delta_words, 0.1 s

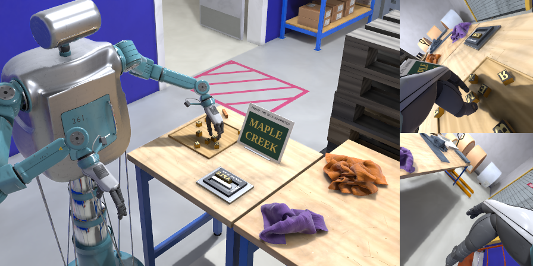R -277 995 1146, 0 100 0, 71 0 -71, 96, tips 15 -12 123, 21 106 124, 4 106 125. L 54 1241 1892, 0 100 0, -65 0 76, 18, tips 16 -24 124, 15 -70 125, 7 -43 74. Base. Camera 1274, -1 54 84, 100 1 0

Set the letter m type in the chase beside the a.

R right 0 L down 2 tipaway 0 close 6t499496500i499503500m500500501 B500500500
